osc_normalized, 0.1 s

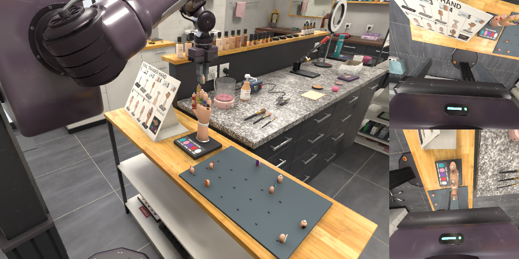R 577 -14 1147, 0 0 -100, 99 -12 0, 17. L 442 247 1278, 0 0 -100, 0 -100 0, 110. Base. Camera -81 -623 1437, 61 61 -51, 71 -71 1

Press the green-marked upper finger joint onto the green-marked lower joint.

[-0.002, 0.000, -0.036, -0.001, 0.001, 0.005, 1.00, 0.001, -0.002, 0.000, 0.000, 0.000, 0.000, -1.00, 0.000, 0.000, 0.000]
